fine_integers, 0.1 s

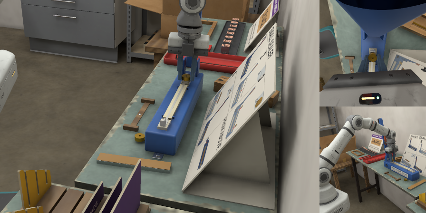R 703 -77 85, 0 0 -100, 98 -21 0, 25. Base. Camera 506 -1198 592, 10 88 -47, 100 -9 4
70343,-7719,8453,-24358,-19782,21,2465,0,0,0

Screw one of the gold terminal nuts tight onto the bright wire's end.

70027,-7635,8519,-28934,-12034,24,1946,-3,0,1
